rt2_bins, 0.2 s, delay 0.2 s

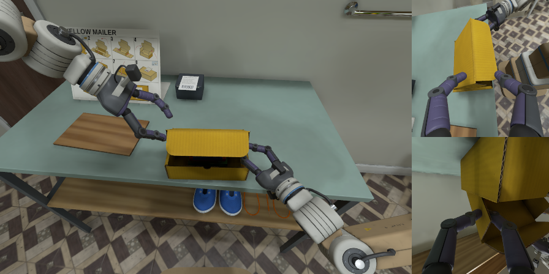R 444 -119 111, 89 44 -10, -44 90 0, 0, tips 0 -4 143, 0 8 147. L 427 100 215, 2 -67 -74, -99 9 -11, 53, tips 0 35 146, 0 -34 147. Base. Head 0 47. Camera 104 0 519, 68 0 -73, 0 -100 0

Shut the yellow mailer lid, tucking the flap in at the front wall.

0 128 128 128 128 128 128 255 128 128 128 128 128 128 133 100 114 128 132 130 135 128 129 128 128 127 128 128 128 128 128 128
